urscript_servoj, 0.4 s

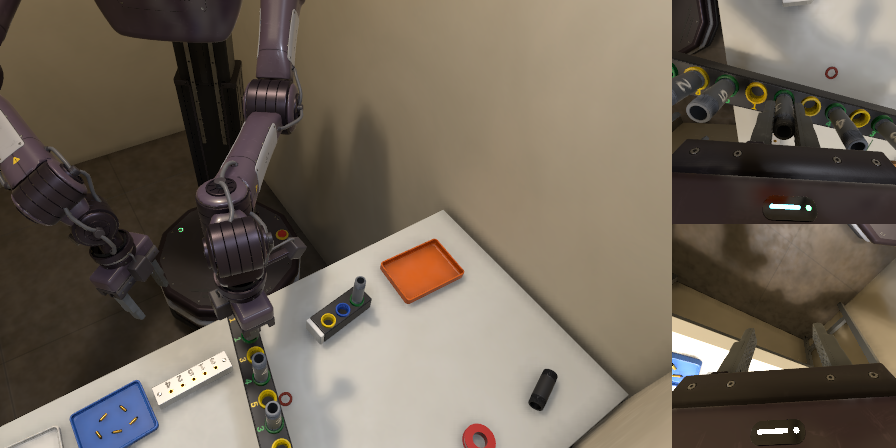R joints 63 14 -81 62 -65 -18 58, 550 -1 30, 9 23 -97, -94 34 0, 66. L joints 46 -1 -8 55 27 -102 -79, 657 205 140, 0 0 -100, 86 51 0, 20. Torso joints 816. Camera 1006 301 820, -64 5 -77, -1 100 7
servoj([1.0917, 0.2443, -1.4107, 1.0816, -1.1325, -0.3067, 1.0153]) # right
rq_move(102) # right
servoj([0.8052, -0.0194, -0.1447, 0.9599, 0.4694, -1.7800, -1.3796]) # left
rq_move(208) # left
set_torso([0.816])

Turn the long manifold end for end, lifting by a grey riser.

servoj([1.0915, 0.2455, -1.4106, 1.0828, -1.1320, -0.3070, 1.0154]) # right
servoj([0.7466, 0.0297, -0.2595, 1.0644, 0.7646, -1.8615, -0.9770]) # left
rq_move(255) # left
